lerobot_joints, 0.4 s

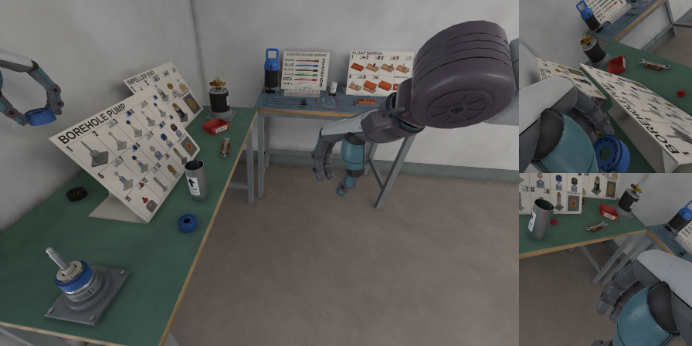R joints 150 58 -105 132 -104 62 -125, 614 -121 211, -1 1 -100, 91 42 0, 34, tips 21 31 153, 34 85 155, 9 85 154. L joints 5 101 42 95 104 -64 -5, 707 565 303, 3 0 -100, -96 29 -2, 44, tips 21 -26 153, 34 -90 154, 9 -90 154. Torso joints 329. Base. Camera 252 6 493, 80 6 -60, 7 -100 0
{"right_j1.pos": 150.4, "right_j2.pos": 57.9, "right_j3.pos": -105.4, "right_j4.pos": 131.9, "right_j5.pos": -103.9, "right_j6.pos": 62.2, "right_j7.pos": -124.9, "right_grip.pos": 28, "right_thumb_x.pos": 21.3, "right_thumb_y.pos": 30.8, "right_thumb_z.pos": 153.1, "right_index_x.pos": 33.6, "right_index_y.pos": 85.1, "right_index_z.pos": 154.6, "right_middle_x.pos": 8.7, "right_middle_y.pos": 84.8, "right_middle_z.pos": 154.1, "left_j1.pos": 5.3, "left_j2.pos": 101.1, "left_j3.pos": 42.1, "left_j4.pos": 94.6, "left_j5.pos": 103.8, "left_j6.pos": -63.8, "left_j7.pos": -5.2, "left_grip.pos": 37, "left_thumb_x.pos": 21.4, "left_thumb_y.pos": -26.1, "left_thumb_z.pos": 152.7, "left_index_x.pos": 33.9, "left_index_y.pos": -90.3, "left_index_z.pos": 154.0, "left_middle_x.pos": 8.8, "left_middle_y.pos": -89.7, "left_middle_z.pos": 154.0, "t1.pos": 329.2, "forward.pos": 0.0, "left.pos": 0.0, "turn_left.pos": 0.0}

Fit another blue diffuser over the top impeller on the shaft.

{"right_j1.pos": 150.5, "right_j2.pos": 57.9, "right_j3.pos": -105.4, "right_j4.pos": 132.0, "right_j5.pos": -104.0, "right_j6.pos": 62.3, "right_j7.pos": -124.8, "right_grip.pos": 28, "right_thumb_x.pos": 21.2, "right_thumb_y.pos": 30.9, "right_thumb_z.pos": 153.1, "right_index_x.pos": 33.4, "right_index_y.pos": 85.6, "right_index_z.pos": 154.7, "right_middle_x.pos": 8.7, "right_middle_y.pos": 84.8, "right_middle_z.pos": 154.0, "left_j1.pos": 12.6, "left_j2.pos": 94.0, "left_j3.pos": 45.1, "left_j4.pos": 103.9, "left_j5.pos": 109.2, "left_j6.pos": -75.5, "left_j7.pos": -13.3, "left_grip.pos": 24, "left_thumb_x.pos": 23.5, "left_thumb_y.pos": -51.2, "left_thumb_z.pos": 146.5, "left_index_x.pos": 32.4, "left_index_y.pos": -77.3, "left_index_z.pos": 151.3, "left_middle_x.pos": 8.1, "left_middle_y.pos": -77.6, "left_middle_z.pos": 150.3, "t1.pos": 329.1, "forward.pos": 0.1, "left.pos": 0.0, "turn_left.pos": 0.0}
